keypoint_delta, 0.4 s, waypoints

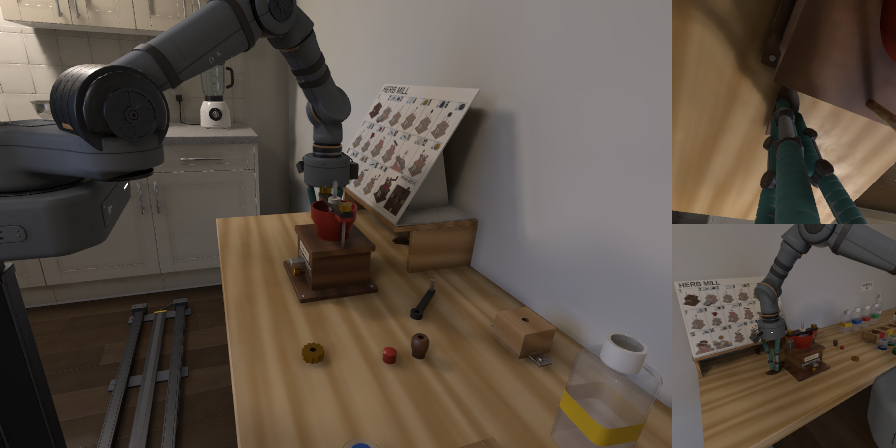R -13 351 814, 0 100 0, -10 0 -99, 12. Base. Camera 381, 1 36 93, 100 -4 0

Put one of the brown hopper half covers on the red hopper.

R500352500499500489502500511
